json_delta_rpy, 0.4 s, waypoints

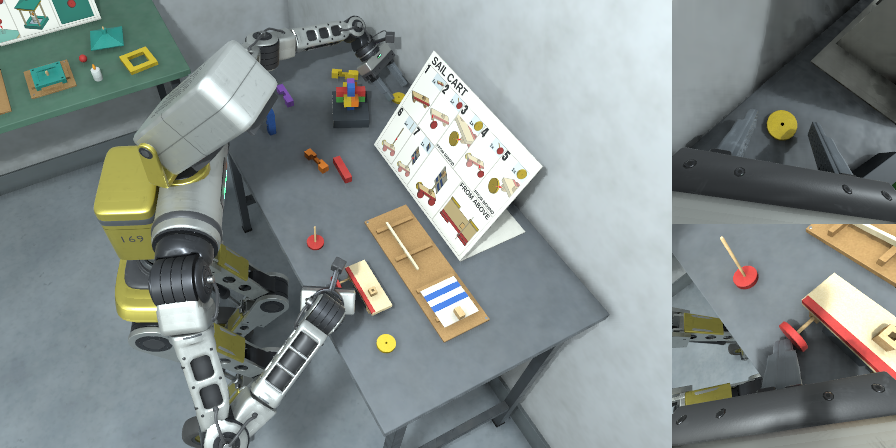R 314 -97 23, 7 67 -74, 99 -11 -1, 0. L 533 550 32, 60 -44 -67, -59 -81 0, 64. Base. Camera 290 -757 1186, 3 59 -81, 100 -5 0

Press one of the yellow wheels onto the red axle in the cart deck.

{"right": {"position": {"x": 16.0, "y": 7.6, "z": 0.4}, "rotation": {"roll": 0.0, "pitch": -0.1, "yaw": 0.0}}, "left": {"position": {"x": 8.5, "y": -6.6, "z": -15.7}, "rotation": {"roll": -0.1, "pitch": 0.2, "yaw": 0.1}}, "base": {"forward": -0.1, "left": 0.0, "turn_left": 0.0}}
